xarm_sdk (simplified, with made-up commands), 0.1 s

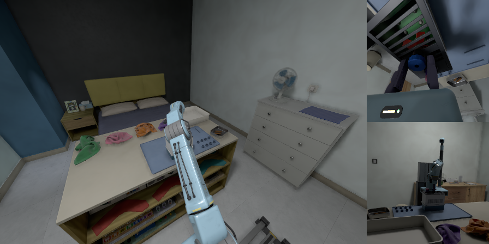R 705 -227 193, 0 0 -100, 95 -31 0, 41. Base. Camera 18 138 729, 74 -44 -50, -51 -86 0
arm.set_servo_cartesian([704.8, -227.3, 193.4, -179.9, 0.2, 71.9])
arm.set_gripper_position(487)
base.move(0.0, 0.0, 0.0)

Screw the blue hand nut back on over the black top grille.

arm.set_servo_cartesian([705.4, -218.4, 193.4, -179.9, 0.2, 98.9])
base.move(0.0, -0.2, 0.0)
